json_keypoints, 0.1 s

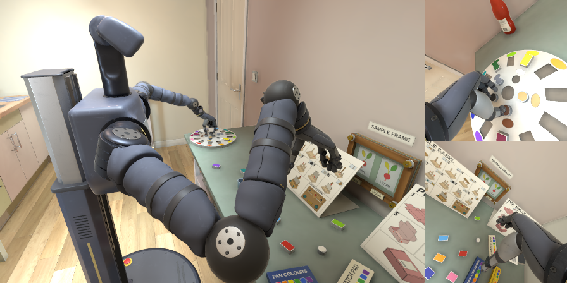R 520 -283 291, 0 0 -100, 100 0 0, 96, tips 15 -12 123, 21 106 124, 4 106 125, -13 107 122, -28 104 102. L 478 647 45, 0 0 -100, -99 -15 0, 24, tips 15 -19 124, 15 -74 126, 7 -43 74, -10 -40 64, -21 -39 58. Base. Camera 158 -736 604, 21 89 -41, 97 -24 -2
{"right": {"points": [520.1, -282.9, 411.4, 462.2, -282.8, 291.3, 578.2, -282.8, 291.4], "thumb": [14.9, -12.0, 123.1], "index": [21.1, 105.6, 124.2], "middle": [3.9, 106.3, 125.3], "ring": [-12.5, 106.7, 121.6], "little": [-28.1, 104.4, 102.2]}, "left": {"points": [477.3, 647.0, 165.0, 456.0, 643.9, 44.9, 499.5, 650.6, 45.0], "thumb": [15.0, -19.5, 124.5], "index": [15.1, -73.8, 125.6], "middle": [6.5, -43.3, 73.9], "ring": [-9.9, -39.9, 63.8], "little": [-21.2, -39.1, 58.4]}, "base": [0.0, 0.0, 0.000]}

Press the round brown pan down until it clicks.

{"right": {"points": [520.7, -282.7, 411.0, 462.7, -282.6, 291.0, 578.7, -282.7, 291.0]}, "left": {"points": [477.5, 646.8, 150.4, 455.9, 643.7, 30.3, 499.7, 650.5, 30.4], "thumb": [15.1, -19.6, 124.6], "index": [15.0, -74.4, 125.7], "middle": [6.6, -43.4, 74.2], "ring": [-9.9, -39.9, 65.2], "little": [-20.8, -39.1, 59.0]}, "base": [0.1, 0.0, 0.000]}
